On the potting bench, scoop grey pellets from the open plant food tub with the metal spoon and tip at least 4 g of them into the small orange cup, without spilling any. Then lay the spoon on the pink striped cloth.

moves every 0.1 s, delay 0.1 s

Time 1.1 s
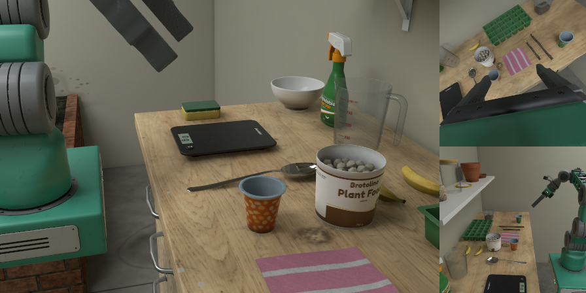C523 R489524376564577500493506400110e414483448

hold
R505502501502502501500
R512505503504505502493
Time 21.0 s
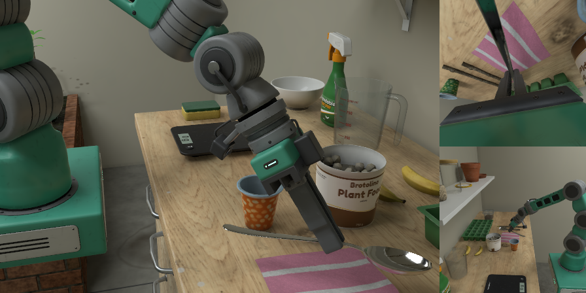C523 R538589375551581471537510592009e430483425

R501527499505507496500
R501519500
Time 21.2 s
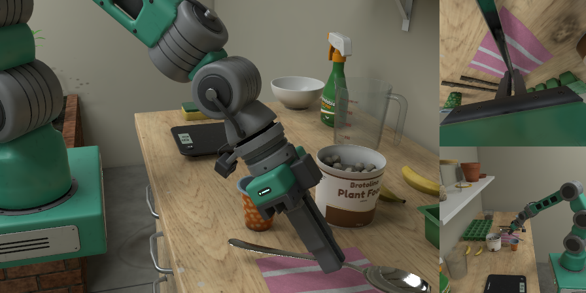C523 R538596375553580471544503590009e434484423

R501510500
R499505501
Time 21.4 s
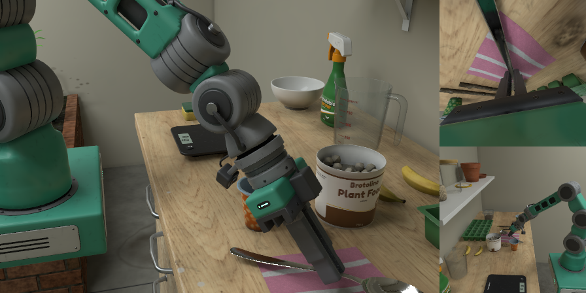C523 R539599375553580471545502589009e436485422

R500502501
hold
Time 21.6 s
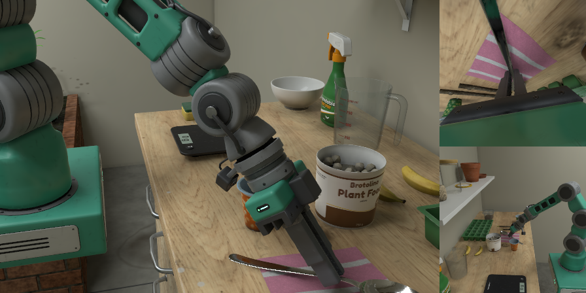C523 R539600375553580471545502589008e437485422

R500501500
hold
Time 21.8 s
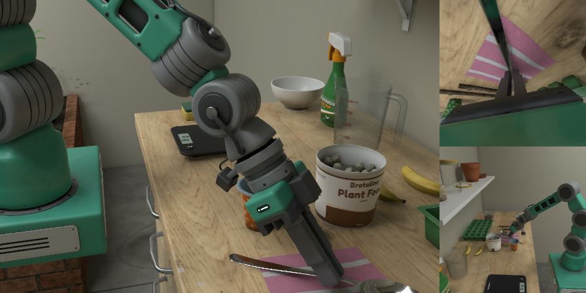C523 R539600375553580471545502589008e437486422

hold
hold
hold
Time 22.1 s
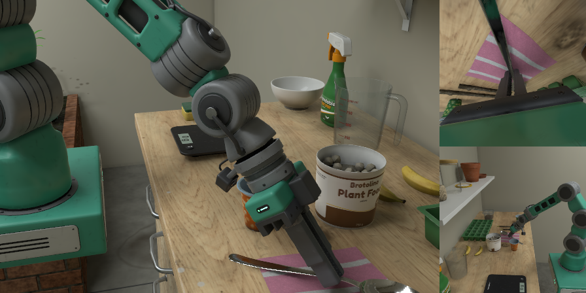C523 R539600375553580471545502589008e437486422

R500500500500500500514
hold
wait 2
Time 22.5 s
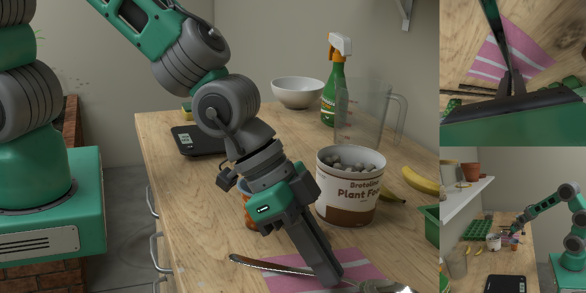C523 R539600375553580471545502589008e437486422

hold
hold
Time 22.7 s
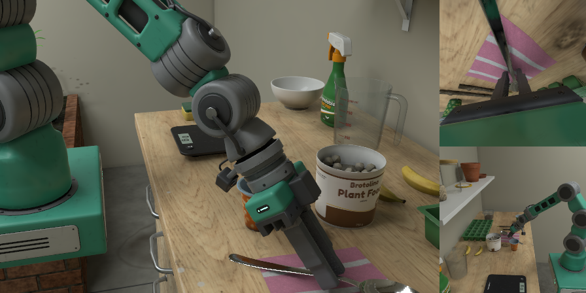C523 R539600375553580471545502589022e437486422

R499498501500500500505
R497494502
